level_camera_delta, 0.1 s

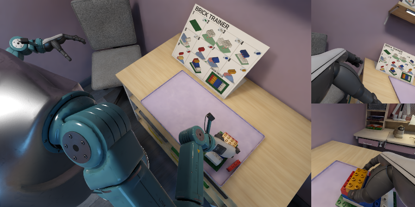R 261 667 164, 44 79 43, 70 0 -71, 37, tips 21 13 124, 18 84 126, 7 45 63. L -411 528 585, 85 41 -33, -39 8 -92, 96, tips 15 12 123, 21 -106 124, 4 -106 125. Base. Camera 748, -5 88 47, 100 5 0

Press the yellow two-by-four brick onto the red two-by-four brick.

R499513500499500503486t497533492i501465493m500500500 L502500500500500500500 B500500500
